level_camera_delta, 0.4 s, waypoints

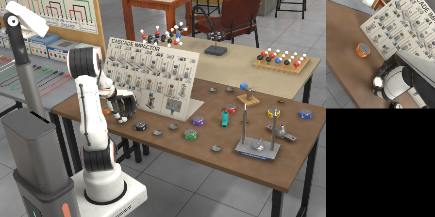R -283 1060 1694, 14 99 0, 25 -3 97, 32, tips 19 35 177, 30 88 179, 6 88 178, -18 82 173, -39 85 155. Base. Camera 1083, -4 52 85, 100 7 0

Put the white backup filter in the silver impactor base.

R504491499501500499484t502511498i500495499m500498500r500499500l500500500
